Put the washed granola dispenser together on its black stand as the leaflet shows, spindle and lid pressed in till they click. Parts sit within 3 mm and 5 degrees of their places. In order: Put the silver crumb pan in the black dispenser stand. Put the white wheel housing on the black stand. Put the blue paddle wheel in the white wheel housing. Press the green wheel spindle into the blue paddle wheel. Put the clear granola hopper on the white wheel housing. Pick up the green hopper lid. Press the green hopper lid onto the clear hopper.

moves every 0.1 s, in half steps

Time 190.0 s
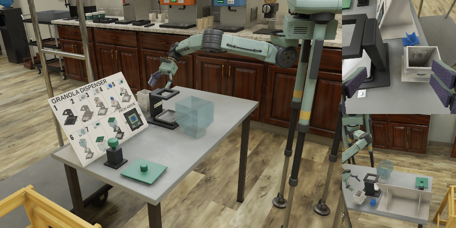C525 R472637638453567443424501565106e542571596

R425490520
R447496509501504502500
R471500501
hold
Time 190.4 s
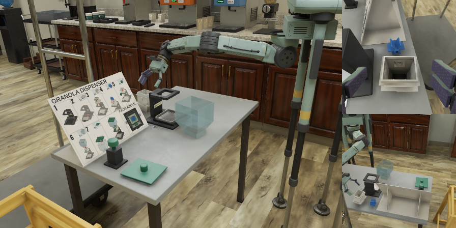C525 R460635641452568445425501566106e541574603

hold
R500500500
R499502498
R495516494
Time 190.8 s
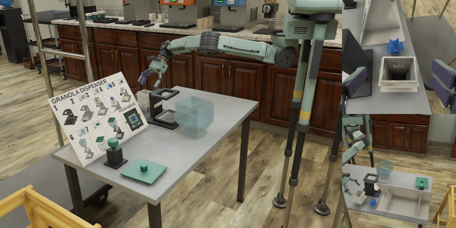C525 R460635641451567445425500567106e541574602

R490534487
R484552482
R483558480
R485550483
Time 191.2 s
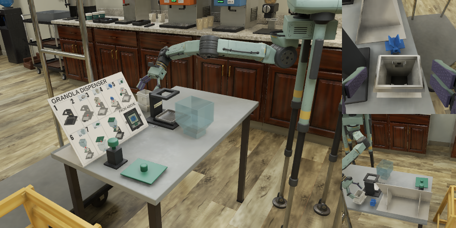C525 R457645637451567445425500566106e540579602

R489534488
R495518496
hold
R500500500
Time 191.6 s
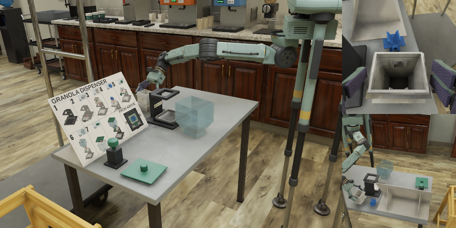C525 R456650636451567445425500567106e539582602

R502498499502502499460
R500500500502500499460
R500500500500500500460
R500500500500500500460
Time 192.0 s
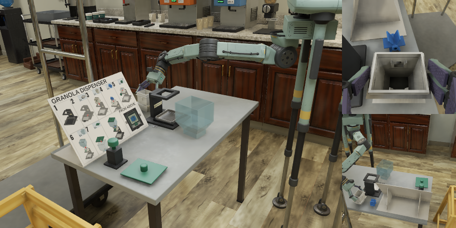C525 R456650636451568445426500567091e539582601

R500500500500500500460
R500498500500500500490
R500500500500500500490
R500500500500500500490
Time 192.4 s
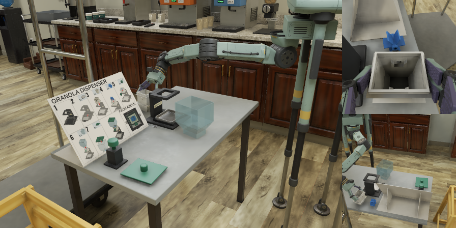C525 R456650636451568445426500567085e539582601

R500498500
R500490500
R500480500
R500466500
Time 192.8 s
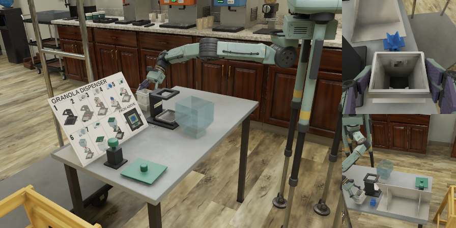C525 R456649636451568445426500567085e539581601

R500458500
R500460500
R500470500
R500484500
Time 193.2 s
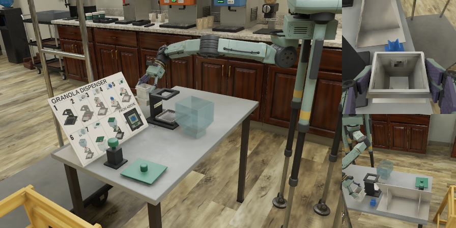C525 R456640636451568445426500567085e540577600

hold
hold
R502482496500504500500
R502464493500508500500
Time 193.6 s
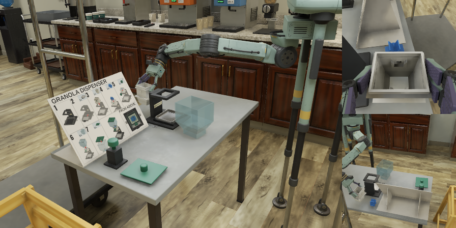C525 R456639636451568446426500568085e541576600

R502448489500518500500
R503448488500528500500
R502444486500536500500
R504444485500538500500e530466426
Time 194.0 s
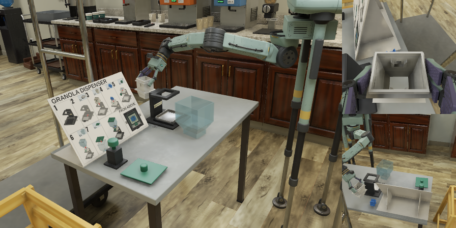C525 R456628633441568456440500580085e545567589

R505442484500538500500e532480419
R507446482500538500500e531498417
R510446480500538500500e536506414
R512450479500538500500
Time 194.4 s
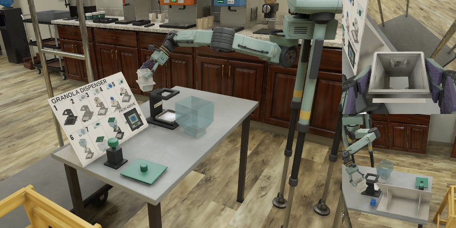C525 R458617630431568474465501593085e552565572

R515454474500538500500
R519458471500540500500
R525468469502538499500
R528474467500538500500
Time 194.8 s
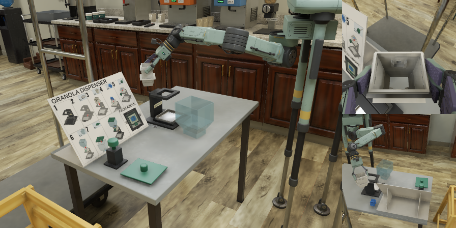C525 R462609625427568491489501599085e563563556

R531482465500538500500
R534488462500538500500
R539494459502540499500
R541498457502540499500
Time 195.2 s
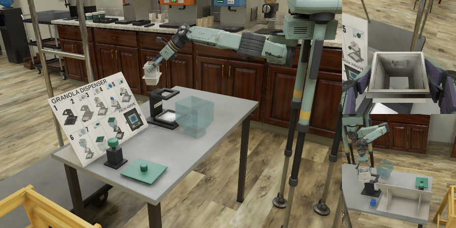C525 R469605618427568511516501599085e576566542

R541502457499538498500
R542506459499538498500
R541510457502536499500
R539514459502532499500
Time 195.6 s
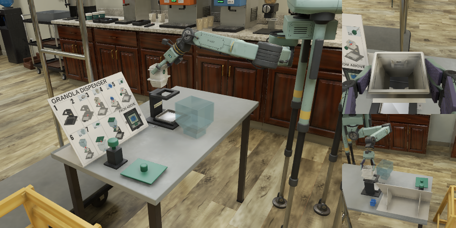C525 R479606608435568533546501589085e589575532

R535516464500524500500
R529514471500514500500
R515510484
hold
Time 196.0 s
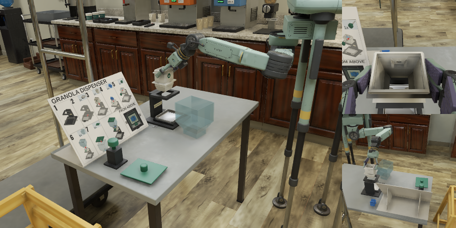C525 R485608602439568540556501583085e596582527

hold
R500500500
R500502500
R500514500
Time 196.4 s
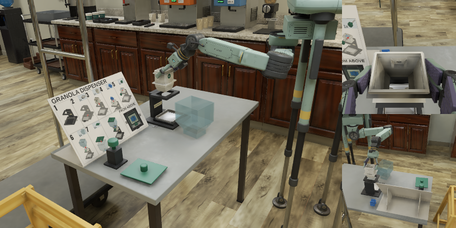C525 R485609602439568540556501583085e596582527

R500528500500500497500
R502540499
R500546500
R500542500
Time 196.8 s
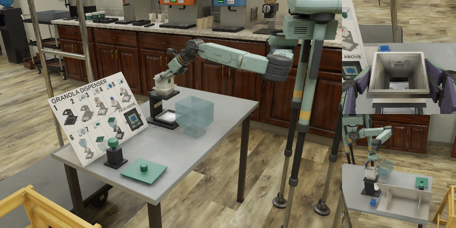C525 R485617602440569540556501583085e596585527

R501532502
R502522499
R502518499
R500512500
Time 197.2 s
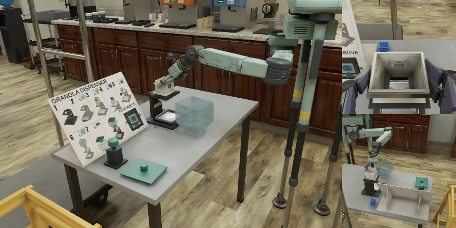C525 R485622602440569540556500583085e597588527

hold
hold
hold
R500500500500500500515
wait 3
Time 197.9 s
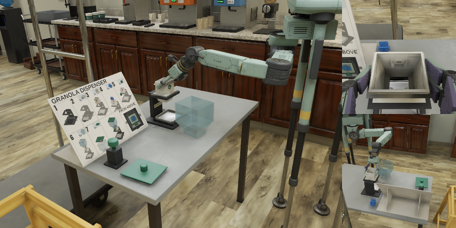C525 R485623602439569540556501583085e597588526

hold
hold
hold
hold
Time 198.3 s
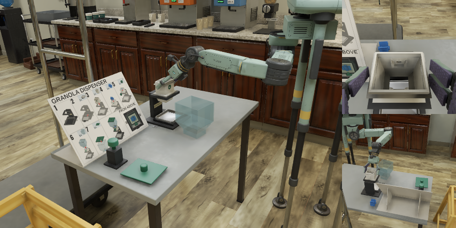C525 R485623602439569540556501583100e597588526

hold
hold
R506484495
R513466490
R518450487
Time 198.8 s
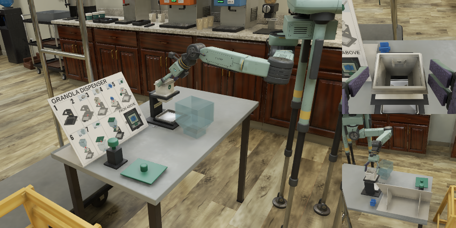C525 R486618601439569540556501583100e598587526

R520442487502498499460
R510450490502494499460
R498462497500486500460
R482478503500476500460
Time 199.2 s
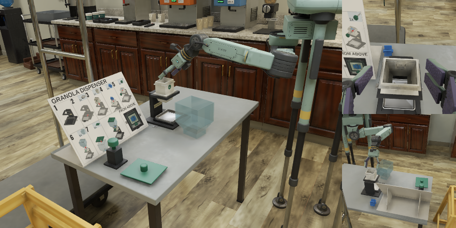C525 R488609599437569536550500587085e601581526

R472486509500468500464
R461490514500464500500
R455494516500462500500
R452500516499462498500
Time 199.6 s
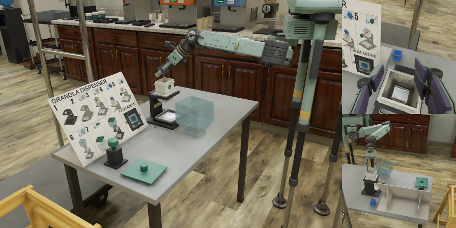C525 R479607602430569519525500597054e593570531

R450504517499460498500
R450512517500460500500
R453518517498460501500
R453524517498460501500
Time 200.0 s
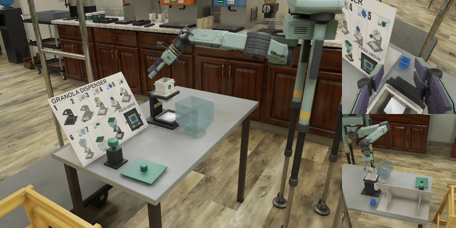C525 R470609605428569501501500600054e579565541

R455528516499460498500
R456530515499460498500
R459534515500460500500
R462538516500460500500
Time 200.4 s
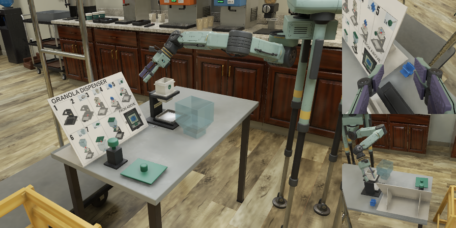C525 R460616608432570478469500595054e564565554

R463540515499460498500
R465544516499460498500
R466548515499460498500
R470548513500460500500
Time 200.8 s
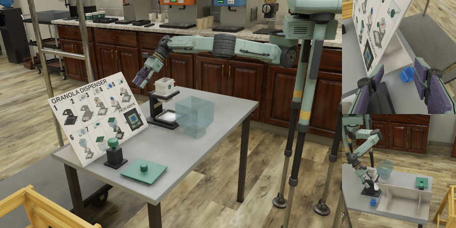C525 R452625611442570459443500582054e552570569

R471550511500462500500
R471552511500462500500
R472554513499462498500
R474556512500462500500
